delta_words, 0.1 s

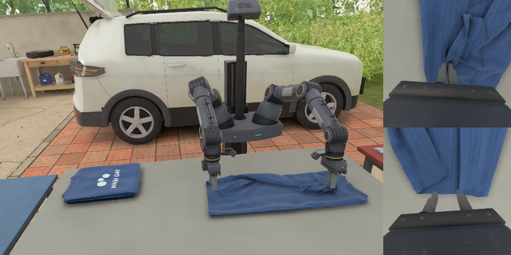R 59 679 1008, 0 100 0, 12 0 -99, 47. L 561 692 983, 1 99 -10, -9 10 99, 4. Base. Camera 747, -2 38 93, 100 5 0

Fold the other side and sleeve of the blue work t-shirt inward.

R right 16 down 1 away 7 ccw 3 close 2 L right 0 close 3 B500500500
